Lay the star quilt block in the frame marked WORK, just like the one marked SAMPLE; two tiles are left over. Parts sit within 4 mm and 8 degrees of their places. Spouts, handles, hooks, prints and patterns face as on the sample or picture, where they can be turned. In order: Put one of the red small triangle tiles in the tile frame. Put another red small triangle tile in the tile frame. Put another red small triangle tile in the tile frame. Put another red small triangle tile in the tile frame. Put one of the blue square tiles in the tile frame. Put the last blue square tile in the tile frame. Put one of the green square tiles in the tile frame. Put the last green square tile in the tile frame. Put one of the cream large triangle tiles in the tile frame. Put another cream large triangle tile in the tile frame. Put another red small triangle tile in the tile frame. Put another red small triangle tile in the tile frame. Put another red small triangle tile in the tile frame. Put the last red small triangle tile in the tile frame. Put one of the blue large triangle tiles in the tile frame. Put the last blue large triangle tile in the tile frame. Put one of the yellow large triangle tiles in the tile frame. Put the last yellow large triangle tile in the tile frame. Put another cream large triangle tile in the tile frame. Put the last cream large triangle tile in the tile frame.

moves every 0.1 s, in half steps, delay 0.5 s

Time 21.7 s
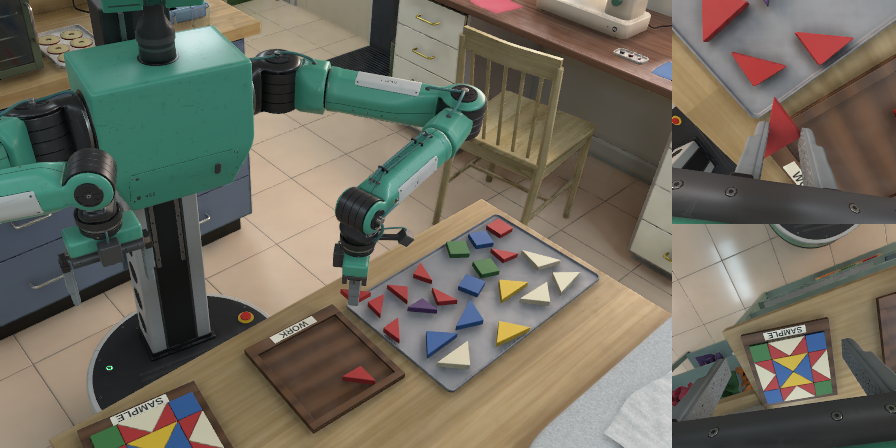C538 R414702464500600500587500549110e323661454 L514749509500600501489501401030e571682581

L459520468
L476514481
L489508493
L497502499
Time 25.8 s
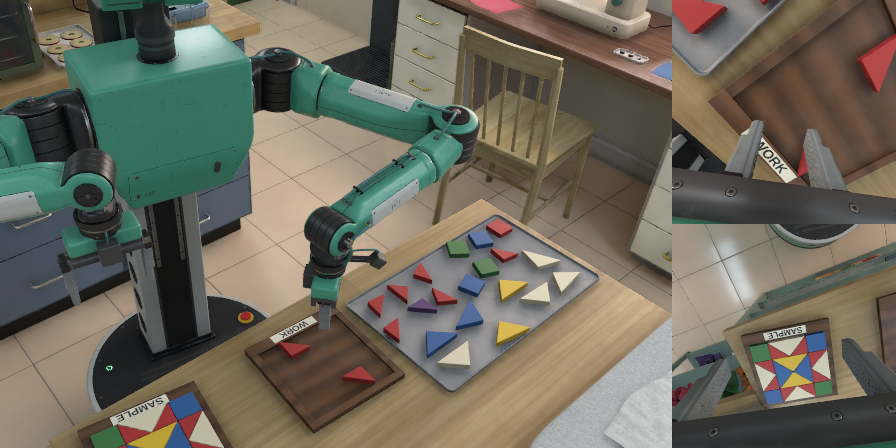C538 R414702464500600500587500549110e323661455 L505749498500600500485500401041e565683565

L596498563499504498500
L596498563
L595498561500502500500
L595498561500502500500e494488581
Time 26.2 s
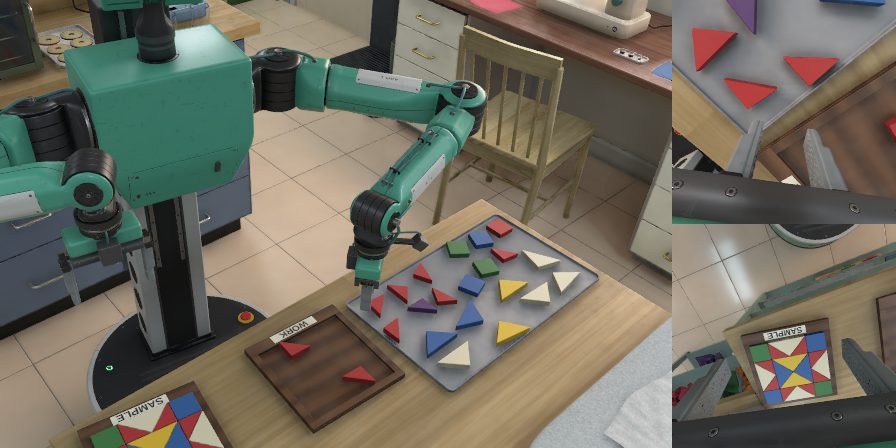C538 R414702464500600500587500549110e323661454 L525749511499600501483501401041e572681587

L596498563
L596498563502502499500
L595500561502504499500
L595500561
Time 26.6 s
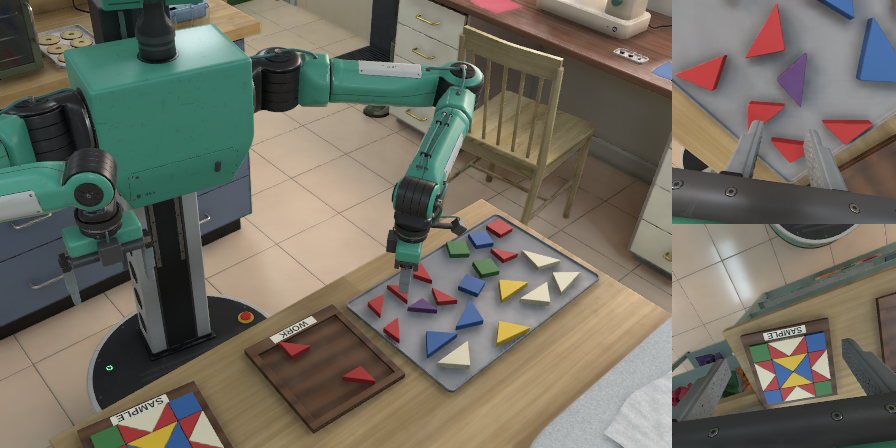C538 R414702464500600500587500549110e323661454 L543749522500600500481500402041e573681609

L596502563499502498500
L593508562499502498500
L595512561500502500500
L592516560500502500500
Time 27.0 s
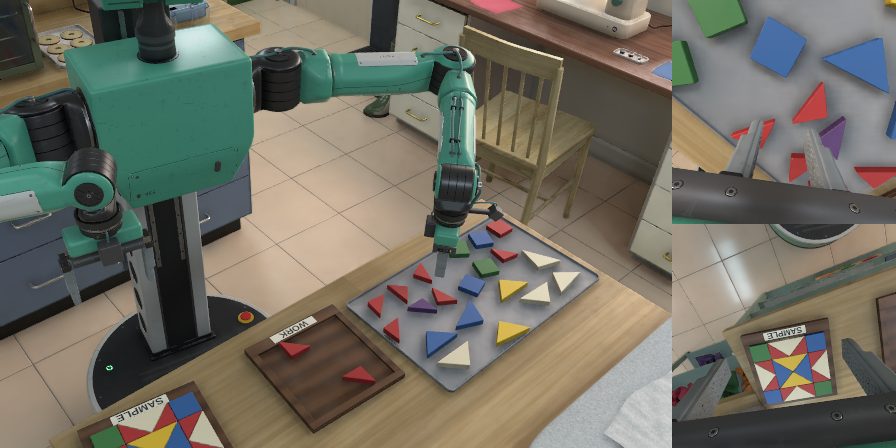C538 R414702464500600500587500549110e323661454 L566749536499600501479501402041e571679626

L581518553
L565520544499502498500
L543518529
L526516518
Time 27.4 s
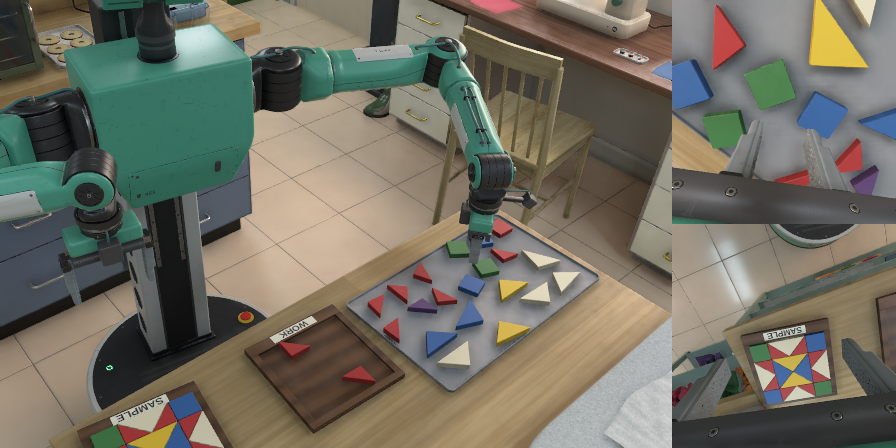C538 R414702464500600500587500549110e323661454 L586751549500600501477501403041e568679637

L510508509
L501500504
hold
hold
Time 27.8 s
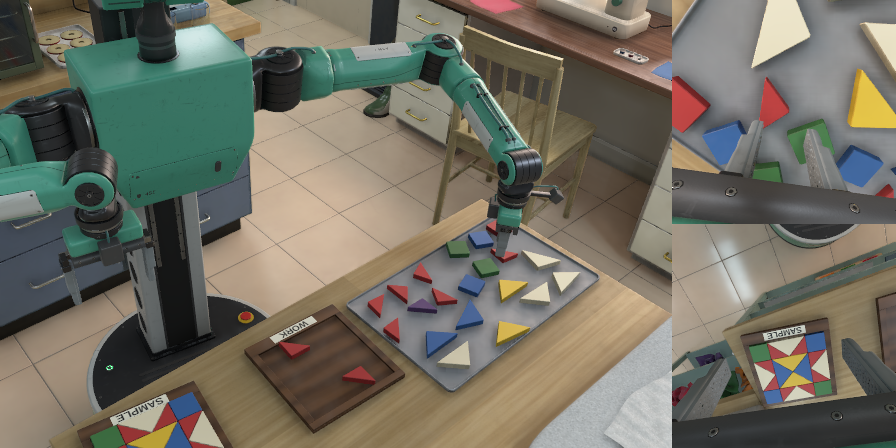C538 R414702464500600500587500549110e323661454 L602755559499600500476500403041e567679642

hold
hold
L495496498
hold
hold
